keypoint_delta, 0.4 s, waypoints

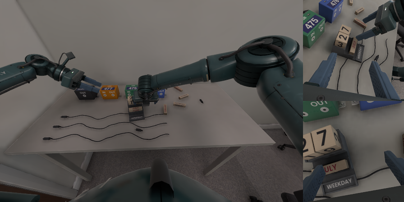R -35 384 427, -8 86 50, 99 2 11, 102. L -260 270 411, 80 58 15, 27 -12 -96, 57. Base. Camera 478, 0 66 75, 100 0 0

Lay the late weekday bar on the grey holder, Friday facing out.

R637487556524520487523520428 L500500500 B500500500
